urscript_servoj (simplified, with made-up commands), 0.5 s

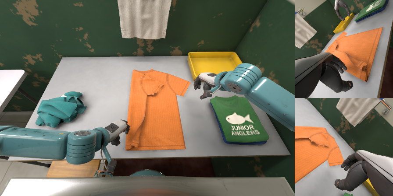R joints 37 51 -43 117 35 -71 41, 483 -238 121, 0 0 -100, 99 17 0, 41, tips 15 19 124, 21 75 125, 4 75 125. L joints 51 48 -98 137 4 -72 72, 301 107 50, 0 0 -100, -88 47 0, 37, tips 15 -21 124, 21 -73 125, 4 -73 125. Torso joints 330. Base. Head 0 56. Camera 131 0 593, 56 0 -83, 0 -100 0
right: servoj([0.6386, 0.8866, -0.7456, 2.0462, 0.6082, -1.2427, 0.7076])
right: rq_move(147)
right: set_thumb([0.015, 0.019, 0.124])
right: set_index([0.021, 0.075, 0.125])
right: set_middle([0.004, 0.075, 0.125])
left: servoj([0.8889, 0.8422, -1.7061, 2.3926, 0.0633, -1.2492, 1.2636])
left: rq_move(157)
left: set_thumb([0.015, -0.021, 0.124])
left: set_index([0.021, -0.073, 0.125])
left: set_middle([0.004, -0.073, 0.125])
set_torso([0.330])
set_base([0.000, 0.000, 0.0000])
set_head([-0.0006, 0.9784])

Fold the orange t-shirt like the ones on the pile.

right: servoj([0.6930, 0.7323, -0.7704, 1.8873, 0.4592, -1.3246, 0.8227])
right: rq_move(148)
right: set_thumb([0.015, 0.020, 0.124])
right: set_index([0.021, 0.074, 0.125])
left: servoj([0.8688, 0.6270, -1.7270, 2.2518, 0.0518, -1.2989, 1.2613])
left: rq_move(156)
left: set_thumb([0.015, -0.020, 0.125])
left: set_index([0.021, -0.072, 0.125])
set_base([0.000, 0.000, -0.0001])
